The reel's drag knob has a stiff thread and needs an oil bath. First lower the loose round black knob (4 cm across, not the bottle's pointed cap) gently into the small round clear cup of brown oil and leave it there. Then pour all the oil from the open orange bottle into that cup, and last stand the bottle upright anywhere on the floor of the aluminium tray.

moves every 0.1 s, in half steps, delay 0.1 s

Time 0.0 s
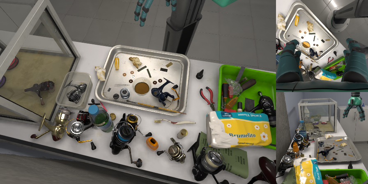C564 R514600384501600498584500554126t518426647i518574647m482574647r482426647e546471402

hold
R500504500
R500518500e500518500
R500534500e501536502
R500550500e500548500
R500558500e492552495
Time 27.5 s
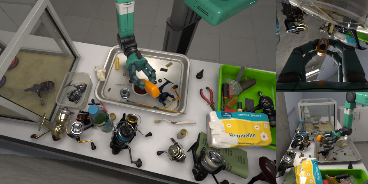C564 R505642329536507407588532536014t519490645i518520646m482518646r482479646e496564392

hold
hold
hold
hold
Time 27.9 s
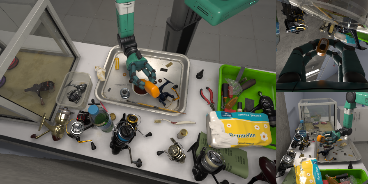C564 R505642329536507407588532536014t519490645i518520646m482518646r482479646e496564392

hold
hold
hold
hold
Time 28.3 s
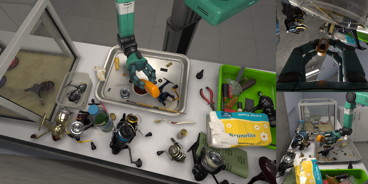C564 R505642329536507407588532536014t519490645i518520646m482518646r482479646e496564392

hold
hold
hold
hold
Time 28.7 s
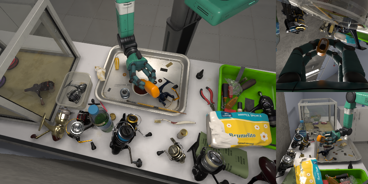C564 R505642329536507407588532536014t519490645i518520646m482518646r482479646e496564392

hold
hold
hold
hold
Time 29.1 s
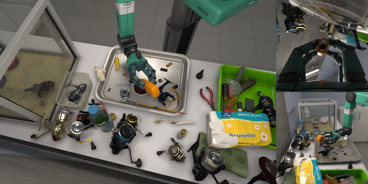C564 R505642329536507407588532536014t519490645i518520646m482518646r482479646e496564392

hold
hold
hold
hold
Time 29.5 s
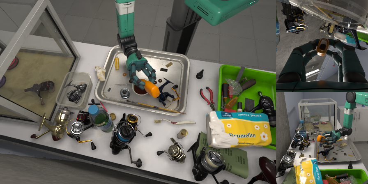C564 R505642329536507407588532536014t519490645i518520646m482518646r482479646e496564392

hold
hold
hold
hold
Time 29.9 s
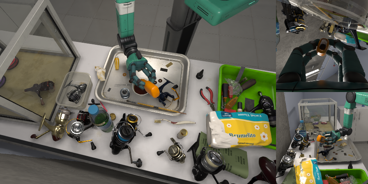C564 R505642329536507407588532536014t519490645i518520646m482518646r482479646e496564392

hold
hold
R502490496510500508500
R505480490524500516500
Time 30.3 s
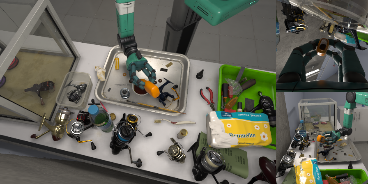C564 R505643329536507407588532536014t519490645i518520646m482518646r482479646e496564392

R509468485538500524500
R511464484546500528500
R511462484550500532500
R509464488551498534500
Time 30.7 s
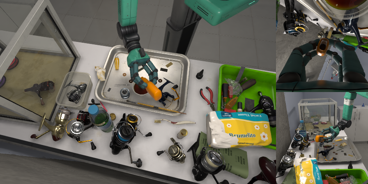C564 R506637327532535412582536544014t519490645i518520646m482518646r482479646e503545390

R502468496546492540500
R494474506536484544500
R486482516526474547500
R479488522518468548500
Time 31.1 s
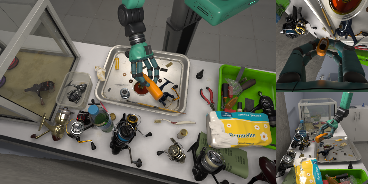C564 R506632327522568430564544563014t519490645i518520646m482518646r482479646e519521386

R473494528513464548500
R469496530512464547500
R468496531510462548500
R468496531510462548500
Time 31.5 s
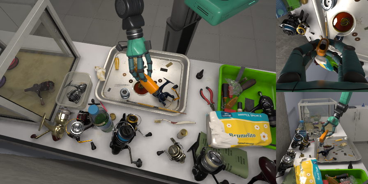C564 R501632333515578439536553577014t519490645i518520646m482518646r482479646e522516388

R466498533510462548500
R463496532512462547500
R463496532512464547500
R462496533510464548500
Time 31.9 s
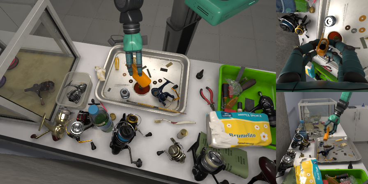C564 R492631340502586449492551585014t519490645i518520646m482518646r482479646e525512390

R460496534510464548500
R457494533510462548500
R453494531511462549500
R453492531511462549500
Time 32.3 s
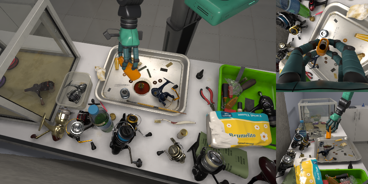C564 R485630346488587453460540583014t519490645i518520646m482518646r482479646e526510392

R453490531512464547500
R452490529511464545500
R453494526511464545500
R453500526509464546500
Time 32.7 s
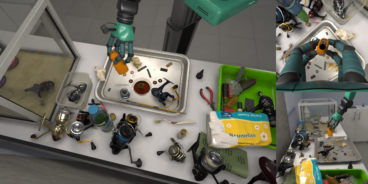C564 R475628352473585454433517572014t519490645i518520646m482518646r482479646e526509395

R460526522509472537500
R473556514506482525500
R487578506503492512500
R494582501
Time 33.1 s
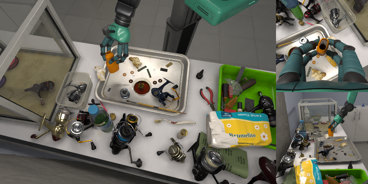C564 R468637355463580453420498560014t519490645i518520646m482518646r482479646e518517395

R498566501
R500550500
R502532499
R502522499
